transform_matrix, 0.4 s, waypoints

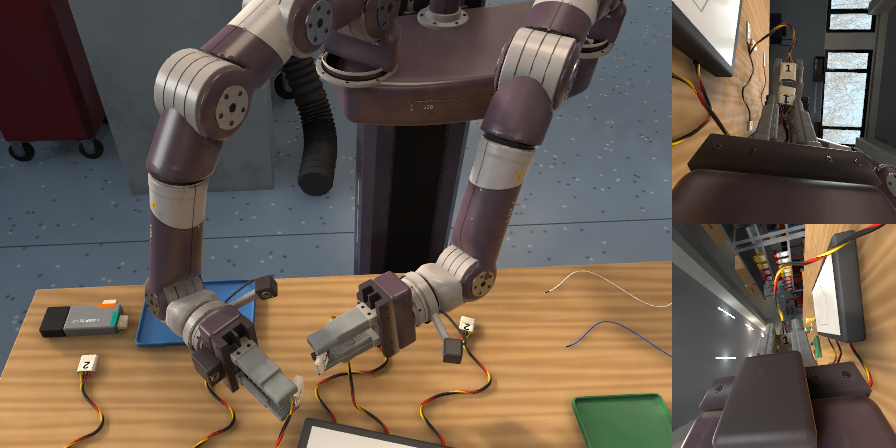R 530 -394 110, 85 52 3, 3 1 -100, 23. L 475 -337 107, 31 -95 -6, -16 -11 98, 20. Camera 869 -406 707, -70 16 -69, 22 98 -1
right matrix: 0.524 0.029 0.851 0.530 -0.852 0.014 0.524 -0.394 0.003 -0.999 0.032 0.110; gripper: 0.023
left matrix: 0.938 -0.157 0.309 0.475 0.294 -0.114 -0.949 -0.337 0.185 0.981 -0.061 0.107; gripper: 0.020

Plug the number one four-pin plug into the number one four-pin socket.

right matrix: 0.505 0.052 0.862 0.531 -0.862 0.093 0.499 -0.384 -0.054 -0.994 0.092 0.108; gripper: 0.000
left matrix: 0.921 -0.054 0.385 0.477 0.377 -0.112 -0.919 -0.344 0.093 0.992 -0.082 0.106; gripper: 0.000
